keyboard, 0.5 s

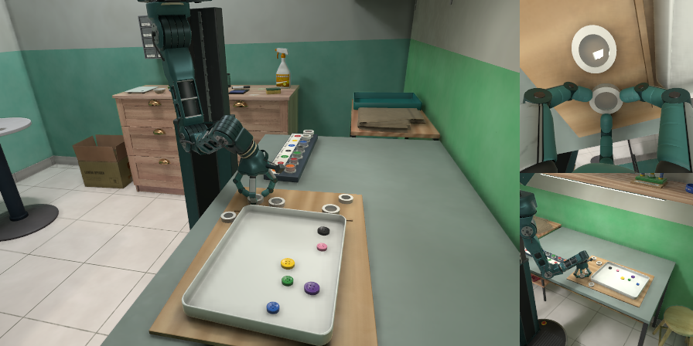R -35 491 910, 0 100 0, -89 0 -45, 43, tips 0 -31 137, 26 15 136, -25 14 136. Base. Camera 509, -2 41 91, 100 4 0

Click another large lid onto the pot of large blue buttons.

> r14 x15 thumb 0 3 -1 index -4 -3 -2 middle 4 -3 -3
